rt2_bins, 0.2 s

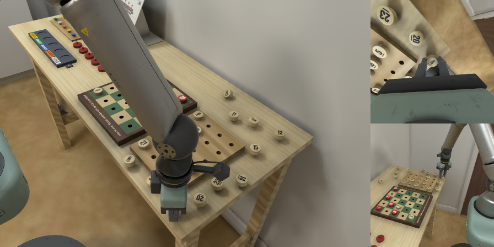R 365 -315 28, 0 0 -100, -63 -78 0, 28. Camera 159 -577 588, 48 56 -68, 78 -63 4

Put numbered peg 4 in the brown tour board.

0 128 128 128 128 128 128 255
